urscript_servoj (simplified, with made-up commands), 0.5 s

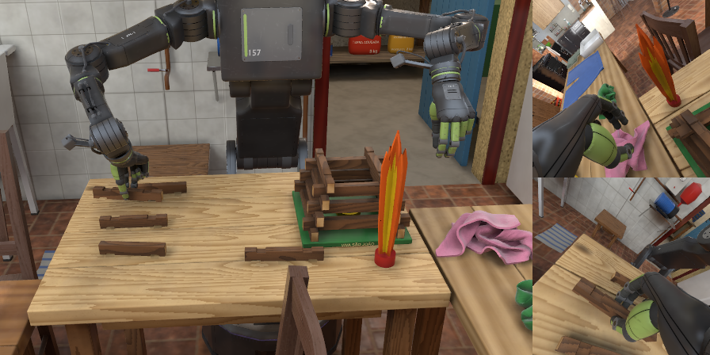R joints 69 55 -85 78 99 -107 -149, 390 -375 62, 0 0 -100, -99 13 0, 13, tips 15 32 124, 24 61 125, 6 60 125, -10 40 61, -21 40 55. L joints 81 67 -76 103 65 -68 40, 535 337 222, -1 0 -100, -100 -2 1, 30, tips 15 -24 124, 24 -69 125, 6 -70 125, -10 -40 66, -22 -40 59. Torso joints 444. Base. Camera 1632 -93 733, -89 4 -46, 5 100 -1
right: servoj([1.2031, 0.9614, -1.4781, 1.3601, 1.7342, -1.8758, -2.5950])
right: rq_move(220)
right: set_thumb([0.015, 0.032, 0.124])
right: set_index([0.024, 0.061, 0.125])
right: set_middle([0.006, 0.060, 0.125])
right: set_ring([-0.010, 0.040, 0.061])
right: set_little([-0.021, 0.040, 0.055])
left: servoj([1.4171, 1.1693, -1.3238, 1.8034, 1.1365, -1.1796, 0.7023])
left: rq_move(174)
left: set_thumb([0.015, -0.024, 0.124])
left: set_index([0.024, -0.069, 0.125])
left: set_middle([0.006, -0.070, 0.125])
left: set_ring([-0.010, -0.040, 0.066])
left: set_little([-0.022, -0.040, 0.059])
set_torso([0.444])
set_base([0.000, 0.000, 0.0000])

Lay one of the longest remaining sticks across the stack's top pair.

right: servoj([1.2583, 0.9448, -1.4237, 1.4161, 1.9460, -1.7990, -2.1356])
right: rq_move(255)
right: set_thumb([0.017, 0.047, 0.119])
right: set_index([0.022, 0.053, 0.122])
right: set_middle([0.006, 0.053, 0.122])
right: set_ring([-0.010, 0.041, 0.057])
right: set_little([-0.021, 0.040, 0.052])
left: servoj([1.4184, 1.1691, -1.3232, 1.8031, 1.1377, -1.1813, 0.7015])
left: rq_move(175)
left: set_thumb([0.015, -0.025, 0.124])
left: set_ring([-0.010, -0.040, 0.065])
left: set_little([-0.021, -0.040, 0.059])
